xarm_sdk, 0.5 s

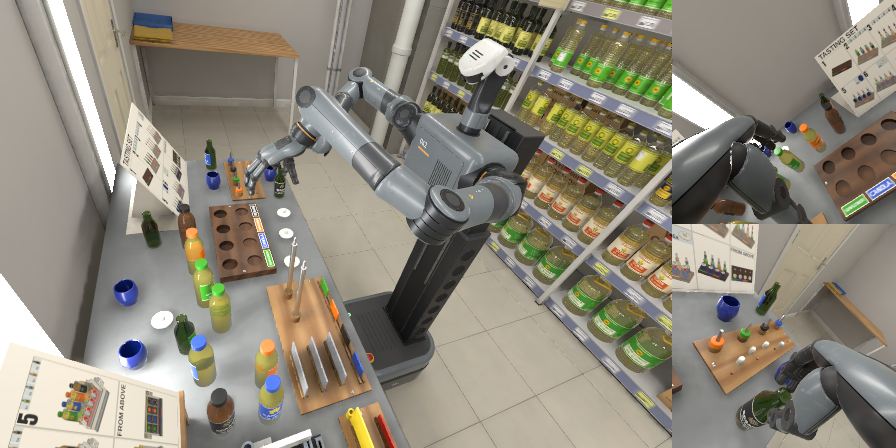R 470 -405 129, -1 0 -100, 34 -94 0, 31, tips 17 23 123, 26 71 124, 6 71 124, -13 40 67. L 598 -29 338, 0 0 -100, -100 0 0, 96, tips 17 13 122, 29 -106 123, 6 -107 125, -18 -107 121. Base. Camera 780 651 815, -38 -67 -64, -92 36 17
right.set_servo_cartesian([469.8, -405.1, 128.6, -179.8, 0.4, 19.9])
right.set_gripper_position(278)
right.move_thumb(16.6, 22.9, 123.5)
right.move_index(25.7, 70.7, 124.1)
right.move_middle(5.6, 70.9, 124.3)
right.move_ring(-13.1, 40.3, 66.6)
left.set_servo_cartesian([598.2, -29.2, 337.6, 180.0, 0.0, -90.0])
left.set_gripper_position(850)
left.move_thumb(16.8, 12.6, 122.0)
left.move_index(29.1, -106.0, 123.5)
left.move_middle(5.6, -106.9, 124.6)
left.move_ring(-18.0, -107.0, 121.0)
base.move(0.0, 0.0, 0.0)

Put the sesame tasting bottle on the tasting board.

right.set_servo_cartesian([469.6, -405.4, 126.5, -179.8, 0.3, 19.9])
right.set_gripper_position(154)
right.move_thumb(16.6, 29.7, 123.5)
right.move_index(25.5, 65.6, 124.1)
right.move_middle(5.6, 63.1, 124.3)
right.move_ring(-13.1, 40.2, 66.7)
left.set_servo_cartesian([597.8, -29.0, 337.9, 180.0, 0.0, -90.0])
